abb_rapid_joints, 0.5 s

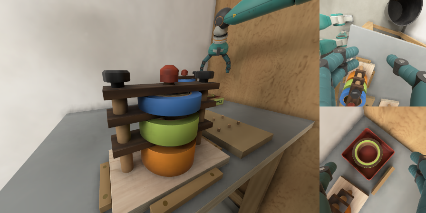R joints 120 118 -105 82 -102 72 -32, 398 -758 1021, 19 -48 -86, -92 -39 1, 119, tips 0 -69 146, 12 67 147, -12 68 147. L joints 134 55 -79 109 -60 91 79, 386 51 1088, 0 1 -100, 100 -8 0, 44, tips 0 31 145, 12 -30 146, -12 -30 147. Torso joints 430. Base. Head -46 18. Camera 168 -67 1009, 66 -68 -31, -72 -70 0
T_ROB_R: MoveAbsJ [120.5,118.1,-105.4,82.0,-102.0,71.7,-32.3], vmax, fine, tool0;
T_ROB_R: g_MoveTo 119.4;
T_ROB_R: Set_thumb [0.0,-68.9,145.6];
T_ROB_R: Set_index [11.5,67.5,146.8];
T_ROB_R: Set_middle [-11.5,67.8,146.5];
T_ROB_L: MoveAbsJ [133.7,54.9,-78.7,109.3,-60.1,91.3,79.5], vmax, fine, tool0;
T_ROB_L: g_MoveTo 44.5;
T_ROB_L: Set_thumb [0.0,31.3,145.4];
T_ROB_L: Set_index [11.5,-30.2,146.3];
T_ROB_L: Set_middle [-11.5,-30.4,146.6];
Set_torso [429.8];
Set_base [0.0,0.0,0.0];
Set_head [-45.8,18.0];

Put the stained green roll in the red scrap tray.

T_ROB_R: MoveAbsJ [124.6,122.6,-99.3,88.9,-104.6,82.2,-32.0], vmax, fine, tool0;
T_ROB_R: g_MoveTo 118.9;
T_ROB_R: Set_thumb [0.0,-68.7,145.7];
T_ROB_R: Set_index [11.5,67.0,146.9];
T_ROB_R: Set_middle [-11.5,67.0,146.6];
T_ROB_L: MoveAbsJ [133.8,54.9,-78.7,109.4,-60.1,91.3,79.5], vmax, fine, tool0;
T_ROB_L: g_MoveTo 44.7;
T_ROB_L: Set_thumb [0.0,31.3,145.5];
T_ROB_L: Set_index [11.5,-30.3,146.5];
T_ROB_L: Set_middle [-11.5,-30.8,146.8];
Set_base [-0.1,0.0,0.0];
